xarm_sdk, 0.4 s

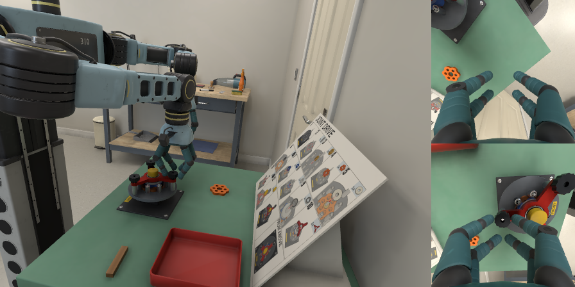R 421 -15 97, 0 0 -100, -100 -2 0, 27, tips 19 -22 131, 19 21 131, -19 10 128, -19 -10 128. L 366 178 141, 0 0 -100, -75 66 0, 33, tips 19 24 131, 19 -24 131, -19 -24 131, -19 24 131. Base. Camera 647 -584 403, -20 92 -34, 97 24 9
right.set_servo_cartesian([421.4, -15.3, 97.1, 180.0, 0.1, -88.6])
right.set_gripper_position(203)
right.move_thumb(18.7, -22.0, 131.0)
right.move_index(18.6, 20.8, 131.2)
right.move_middle(-18.6, 10.1, 127.9)
right.move_ring(-18.6, -10.1, 127.8)
left.set_servo_cartesian([366.3, 177.9, 141.5, 179.9, -0.1, -131.6])
left.set_gripper_position(248)
left.move_thumb(18.6, 24.4, 131.3)
left.move_index(18.6, -24.4, 131.1)
left.move_middle(-18.6, -24.4, 131.2)
left.move_ring(-18.6, 24.5, 131.1)
base.move(0.0, 0.0, 0.0)

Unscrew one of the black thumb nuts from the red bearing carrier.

right.set_servo_cartesian([438.9, -25.9, 97.2, 180.1, 0.4, -154.1])
right.set_gripper_position(213)
right.move_thumb(18.7, -20.8, 131.2)
right.move_index(18.6, 20.5, 131.2)
right.move_middle(-18.6, 20.0, 130.2)
right.move_ring(-18.6, -19.9, 130.0)
left.set_servo_cartesian([366.4, 177.7, 141.4, 179.9, -0.1, -131.6])
left.move_thumb(18.6, 24.7, 131.3)
left.move_index(18.6, -24.6, 131.4)
left.move_middle(-18.6, -24.6, 131.4)
left.move_ring(-18.6, 24.6, 131.4)
